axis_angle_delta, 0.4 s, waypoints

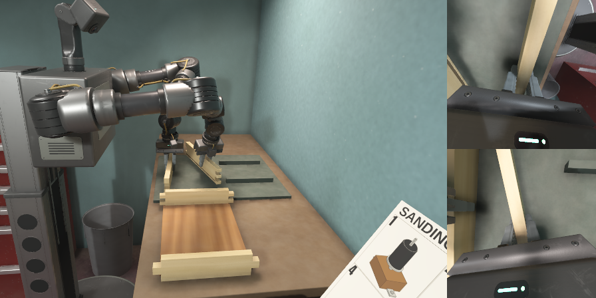R 498 100 73, -12 39 -91, 96 29 0, 19. L 355 123 45, 0 0 -100, -100 6 0, 19. Base. Camera 369 -1061 538, 17 93 -32, 99 -16 5

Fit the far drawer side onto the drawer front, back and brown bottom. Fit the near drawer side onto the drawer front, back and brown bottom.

right position: 2.8 -4.6 5.1; rotation: -0.01 0.03 -1.00 5.8; gripper: 0.0
left position: -0.1 0.0 0.0; gripper: 0.0
base: 0.0 0.0 0.0
